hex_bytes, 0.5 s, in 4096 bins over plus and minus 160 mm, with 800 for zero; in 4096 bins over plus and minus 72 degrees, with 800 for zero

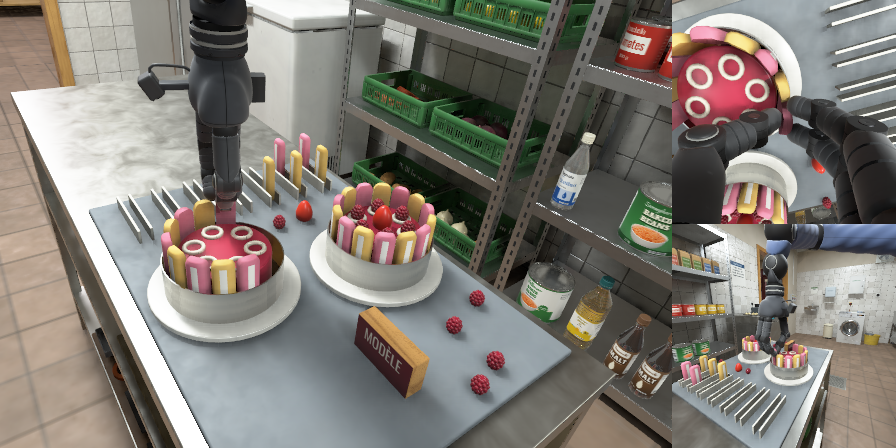R -118 314 534, -2 100 4, -29 -5 95, 3, tips 0 -13 176, 15 12 178, -15 14 178. Base. Camera 434, 5 55 83, 100 -9 0

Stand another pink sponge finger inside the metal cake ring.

7FA7F48CA800800800FFF8007EC80B80080C805800811806800800800
